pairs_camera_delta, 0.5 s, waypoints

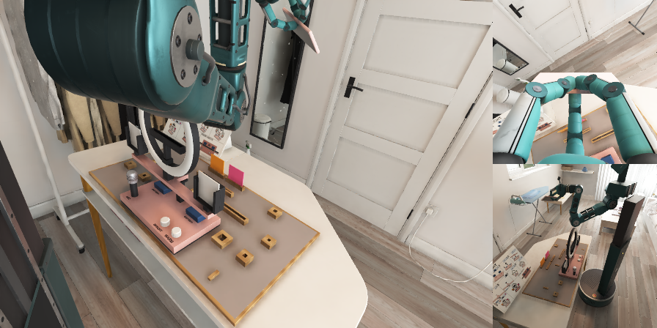R 121 -344 599, 61 27 74, -5 95 -30, 3, tips 0 -6 152, 6 4 152, -14 8 152. Base. Camera 595, 11 -85 -51

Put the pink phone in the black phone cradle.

position x=-126 y=-48 z=-59 rotation rx=+11.5 ry=-8.2 rz=+15.6 grip=-3 thumb thumb_x=+0 thumb_y=+13 thumb_z=-7 index index_x=-15 index_y=-8 index_z=-10 middle middle_x=+16 middle_y=-10 middle_z=-9 | base forward=+0 left=+0 turn_left=+0.0
